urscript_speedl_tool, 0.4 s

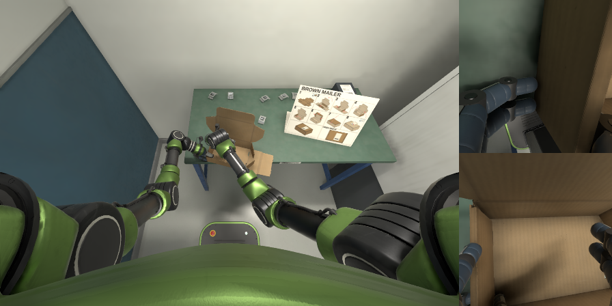R -39 812 505, 33 85 42, 94 -23 -26, 117, tips 0 -68 145, 12 66 146, -12 66 146. L -132 902 447, 34 94 3, 91 -32 -25, 14, tips 0 25 145, 12 -7 141, -12 -6 139. Base. Head 0 62. Camera 913, 0 88 47, 100 0 0

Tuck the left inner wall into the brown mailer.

speedl(in_tool([0.009, -0.003, -0.017, 0.08, 0.01, 0.03]), a=5) # right
rq_move(73) # right
set_thumb([0.000, 0.003, 0.000]) # right
set_index([0.000, 0.000, 0.000]) # right
set_middle([0.000, 0.000, 0.000]) # right
speedl(in_tool([0.000, 0.000, 0.000, 0.00, 0.00, 0.00]), a=5) # left
rq_move(207) # left
set_thumb([0.000, -0.004, -0.003]) # left
set_index([0.000, -0.006, 0.002]) # left
set_middle([0.000, -0.006, 0.002]) # left
set_base([0.000, 0.000, 0.000])
set_head([0.00, 0.00])
